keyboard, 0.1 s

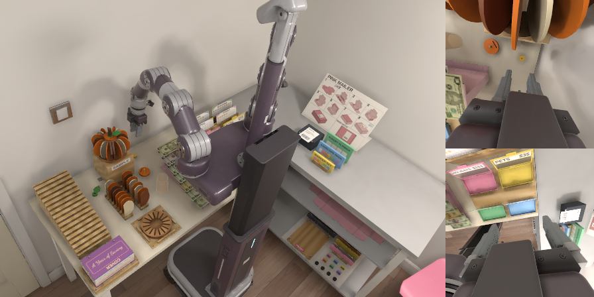R 361 1063 1429, 0 100 0, 72 1 69, 94. L -264 1250 1282, -9 99 -10, -68 1 73, 35. Base. Camera 1434, 9 71 70, 99 -13 0

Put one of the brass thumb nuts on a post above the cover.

L> a1 f15
